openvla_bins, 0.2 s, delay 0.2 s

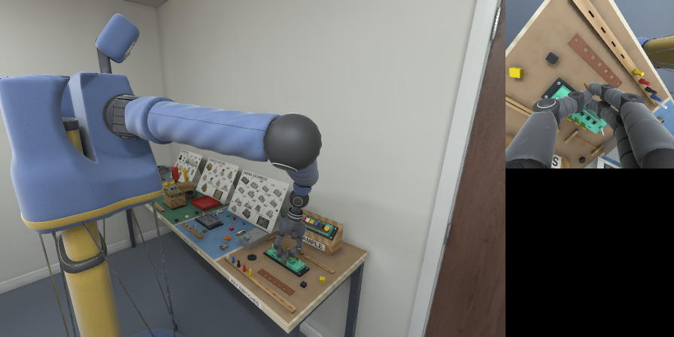R 137 363 1007, -16 94 30, -98 -19 7, 0, tips 0 -7 175, 15 6 177, -15 2 176. Base. Camera 720, -1 -96 -26

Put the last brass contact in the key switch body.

127 118 162 124 129 126 0 128 128 128 128 128 128 128 128 128 128 128 128
